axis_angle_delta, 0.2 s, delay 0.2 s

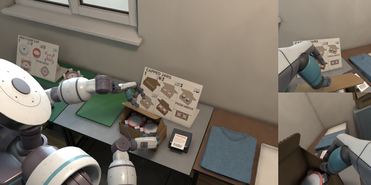R 655 -88 147, 85 18 -49, 26 -96 10, 0, tips 23 46 153, 25 65 155, 8 55 81. L 698 66 304, 16 -56 -82, -99 -13 -10, 28, tips 21 -25 153, 22 -91 155, 8 -55 93. Base. Camera -129 -640 1376, 56 48 -68, 63 -77 -2

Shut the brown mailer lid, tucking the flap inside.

right position: 0.0 0.0 -0.1; rotation: -0.37 0.42 0.83 0.1; thumb: 0.2 3.9 -1.8; index: 0.7 -3.6 -1.8; middle: 0.0 0.1 -0.1
left position: -0.4 0.1 -1.7; rotation: -0.01 -0.26 -0.96 2.3; gripper: 3.0; thumb: 0.0 0.2 0.0; index: 0.0 -0.2 0.0; middle: 0.0 0.0 0.0
base: 0.0 0.0 0.0
